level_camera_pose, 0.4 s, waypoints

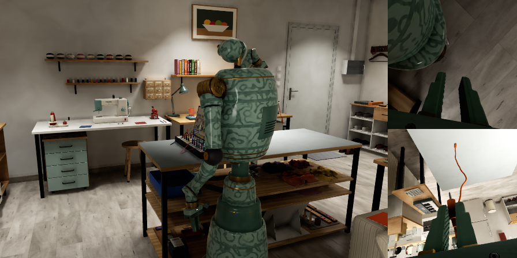R 536 67 2268, 61 76 24, -36 0 93, 10. L 19 850 1496, 15 98 -12, -63 0 -78, 20. Base. Camera 1404, 0 20 98, 100 -1 0
R634517817561576524464500593010 L505712624515598488437500422020 B500500500

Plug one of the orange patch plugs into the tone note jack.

R626481810576554536457500590000
